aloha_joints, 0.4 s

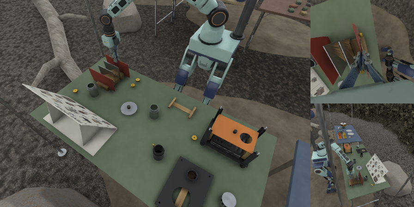R joints 58 54 7 73 -6 53 40, 388 -491 130, 0 1 -100, -100 0 0, 2. Torso joints 356. Base. Camera 1024 240 866, -50 -33 -80, -55 84 0
[1.015, 0.947, 0.118, 1.279, -0.105, 0.931, 0.692, 0.02, 0.356, 0.000, 0.000, 0.000]

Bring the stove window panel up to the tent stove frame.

[1.016, 0.936, 0.118, 1.282, -0.104, 0.938, 0.691, 0.00, 0.356, 0.000, 0.000, 0.000]
